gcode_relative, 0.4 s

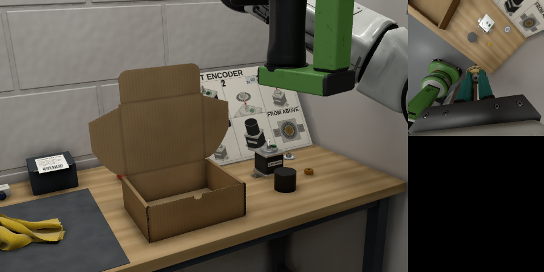R 745 -279 390, 0 0 -100, 61 -79 0, 16. Base. Camera 109 566 489, 76 -57 -31, -61 -79 -4

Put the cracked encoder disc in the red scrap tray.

G91 G1 X0.2 Y0.3 Z0.2 A0.0 B0.0 C0.0 S8.6
M100 (base) 27.7 22.0 0.0
